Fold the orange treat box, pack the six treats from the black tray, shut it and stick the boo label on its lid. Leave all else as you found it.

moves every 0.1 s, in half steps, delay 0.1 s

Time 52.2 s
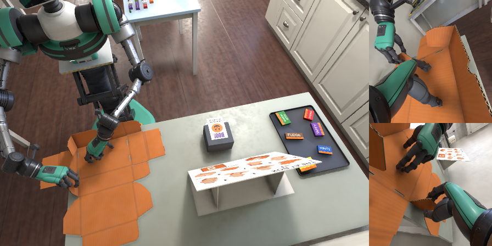C559 R372719311518592465598487517023t515527625i524564626m507565626r490540566l478539559e297671390 L394726350498600497582503558093t515507624i524399625m506399625r490460566l479461559e441692441

Rt500506500i500493500m500494500 Lm500512501
Rt500505500i500493500m500494500
Rt500506499i499492499m500494499
Rt500506499i499493499m500494499
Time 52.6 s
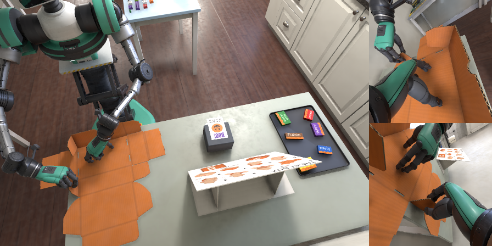C559 R372719311518592465598487517007t515534625i524555626m507557625r490540566l478539559e297671390 L394726350498600497582503557093t515507624i524399625m506399625r490460566l479461559e441692441

Rt500505500m500495500
Rt500504500i500499500m500496500
Rt501509497i499495498m499497498
Rt503524489i497488494m499491494r500500497l501500498
Rt505535480i495481490m498484489 Lm501511502
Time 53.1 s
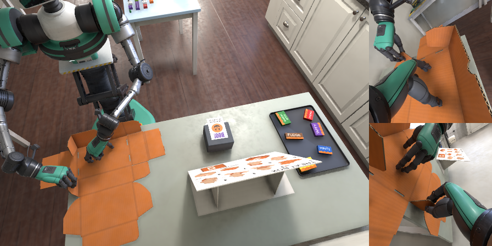C559 R372719311518592465598487517000t515538625i524552626m506553625r490540566l478539559e297671390 L394726350498600497582503557093t515507624i524399625m506399625r490460566l479461559e441692441

Rt505536479i494481490m499483490r500500497l501501497
Ri494480490m498483490r500500497
Rt505535480l500500498
Rr500500497l500500498
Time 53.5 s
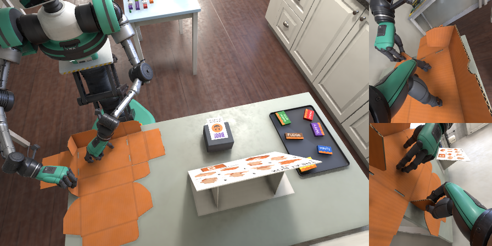C559 R372719311518592465598487517000t515540623i524551625m505553624r490540562l479540556e297671390 L394726350498600497582503558093t515507624i524399625m507399625r490460566l479461559e441692441

Rr500500497l500500498
R502500499
Rr500501497l500501498 Lm500511501
hold
hold
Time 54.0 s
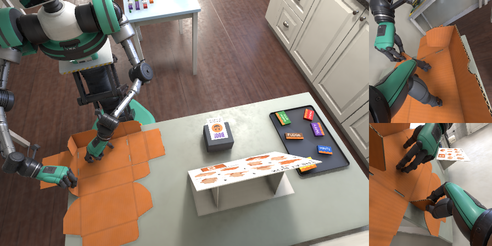C559 R373719311518592466598487517000t515540623i524550625m506553624r490541557l478541552e297671390 L394726350498600498582503558093t515507624i524399625m507399625r490460566l479461559e441692441

Rt506535480r500501499l500501498
hold
R503500498
Ri494480490r499502499
R500496500
R499490508496500498500
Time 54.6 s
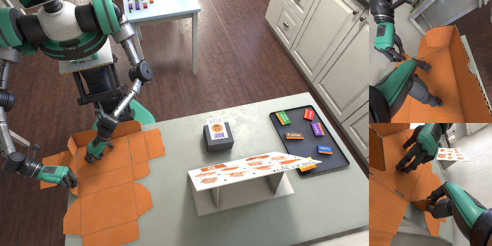C559 R373719311518592466598487517000t515540623i524550625m506553624r490543556l478542551e297671390 L394727350498600498582503558093t515507624i524399625m506399625r490460566l479461559e441692441

R497482517493500497500
R493480522492500499500 Lt499496501m500510502
R493480525493498497500
R494476529496498498500
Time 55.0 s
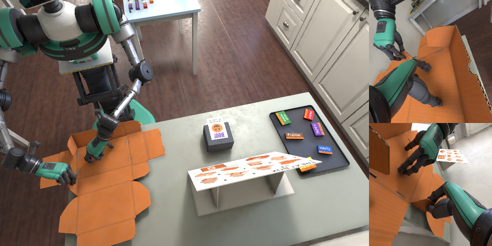C559 R372717315519590461598487518000t515540624i523550625m506553624r490543556l478542550e289672392 L394726350498600497582503557093t515507624i524399625m508400625r490460566l479461559e441692441

R495480528497500500500 Lm498509502
Lm497509502
hold
Lm496508502
